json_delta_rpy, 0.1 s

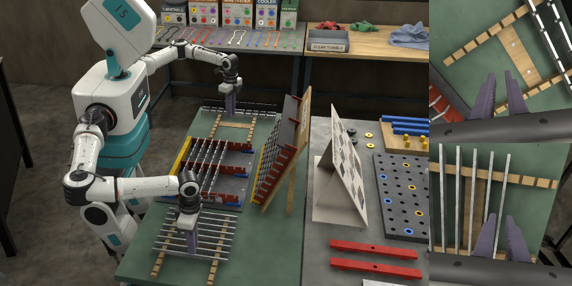R 416 -455 58, 0 0 -100, -8 -100 0, 18. L 450 366 96, 0 0 -100, 47 88 0, 18. Base. Camera 643 -1403 1082, -13 83 -54, 99 14 -2

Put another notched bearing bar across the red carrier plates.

{"left": {"position": {"x": 0.5, "y": 21.0, "z": 0.2}, "rotation": {"roll": 0.2, "pitch": 0.0, "yaw": 3.8}}}
